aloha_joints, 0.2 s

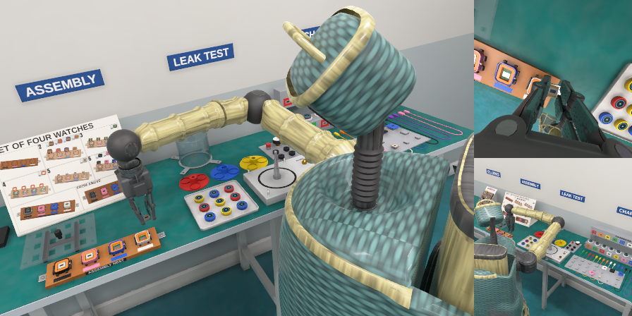R joints 99 26 94 106 100 96 -78, 661 44 859, 1 -1 -100, -36 -93 1, 20. Torso joints 414. Base. Camera -79 486 1459, 55 -68 -49, -81 -58 -11
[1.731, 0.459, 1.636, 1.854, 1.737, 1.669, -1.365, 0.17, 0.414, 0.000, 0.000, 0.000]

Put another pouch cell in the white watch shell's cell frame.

[1.722, 0.430, 1.618, 1.850, 1.730, 1.647, -1.256, 0.14, 0.414, 0.000, 0.000, 0.000]
